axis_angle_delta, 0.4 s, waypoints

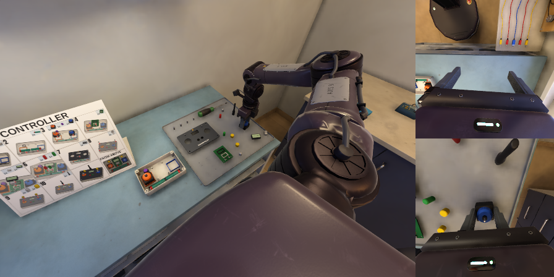R 379 -613 28, 0 1 -100, 1 -100 -1, 39. L 337 278 233, 0 0 -100, 24 97 0, 110. Base. Head -46 52. Camera 107 -56 649, 43 -44 -79, -72 -70 0

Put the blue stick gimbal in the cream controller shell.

right position: 0.2 1.1 2.6; rotation: -0.15 -0.14 0.98 2.0; gripper: 2.9
left position: 0.0 0.0 0.0
base: 0.0 0.0 0.0
